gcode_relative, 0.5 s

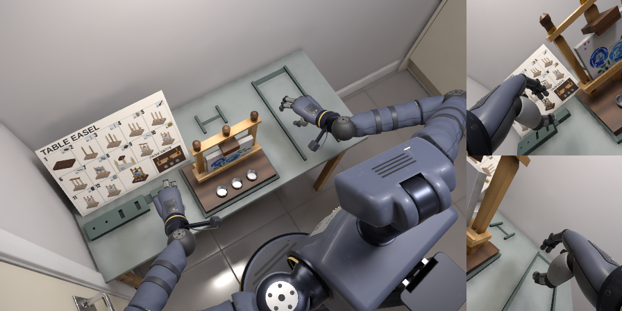R 460 -260 173, 42 2 -91, 90 4 43, 50, tips 15 14 124, 23 79 125, 7 80 125, -10 40 66, -21 39 59. L 485 213 208, 35 -14 -93, -86 35 -37, 38, tips 15 -20 124, 23 -73 126, 6 -73 125, -10 -41 66, -22 -40 59. Base. Camera 105 339 1405, 28 -27 -92, -67 -74 1

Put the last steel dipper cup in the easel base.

M2
